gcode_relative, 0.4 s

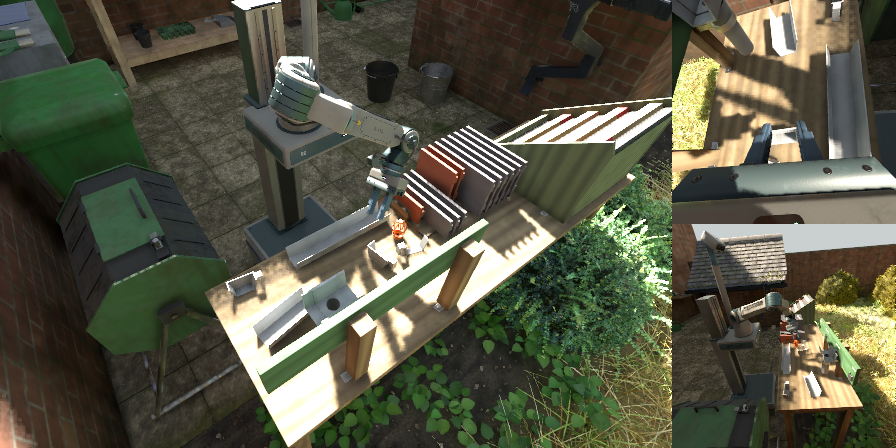R 510 -34 181, 24 -58 -78, -97 -8 -23, 32. Base. Camera 1015 -572 965, -52 40 -75, 60 80 1

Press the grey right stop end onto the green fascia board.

G91 G1 X-5.4 Y15.8 Z-72.9 A0.7 B-0.1 C1.4 S31.8
